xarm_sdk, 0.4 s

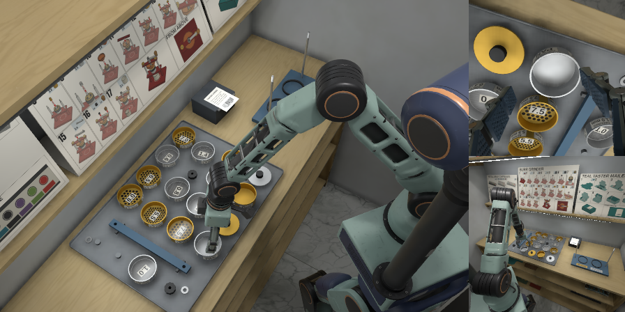R 266 461 87, 6 15 -99, -93 36 -1, 91. Base. Camera -303 614 1252, 55 -22 -81, -37 -93 0
arm.set_servo_cartesian([265.6, 461.0, 86.8, -179.5, 9.2, -111.0])
arm.set_gripper_position(563)
base.move(0.0, 0.0, 0.0)

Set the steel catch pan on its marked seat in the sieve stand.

arm.set_servo_cartesian([261.1, 472.7, 73.4, -179.6, 9.4, -110.9])
